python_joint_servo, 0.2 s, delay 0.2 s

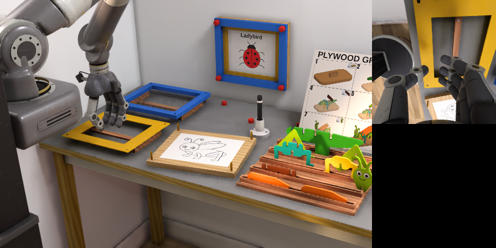R joints 13 62 46 111 118 -47 -86, 511 212 93, 3 3 -100, 100 -3 3, 25, tips 0 -25 174, 30 23 177, 0 23 177, -30 23 177. Torso joints 872. Base. Camera -669 -1002 826, 73 55 -41, 58 -81 -6
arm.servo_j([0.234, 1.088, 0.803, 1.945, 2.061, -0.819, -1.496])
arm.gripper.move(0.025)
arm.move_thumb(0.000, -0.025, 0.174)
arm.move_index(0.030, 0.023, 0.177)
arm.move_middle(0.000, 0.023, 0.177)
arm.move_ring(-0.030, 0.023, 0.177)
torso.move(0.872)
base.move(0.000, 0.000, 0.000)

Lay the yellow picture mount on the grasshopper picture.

arm.servo_j([0.165, 1.119, 0.811, 1.925, 2.081, -0.866, -1.523])
arm.gripper.move(0.032)
arm.move_thumb(0.000, -0.029, 0.176)
arm.move_index(0.030, 0.027, 0.178)
arm.move_middle(0.000, 0.026, 0.178)
arm.move_ring(-0.030, 0.027, 0.178)
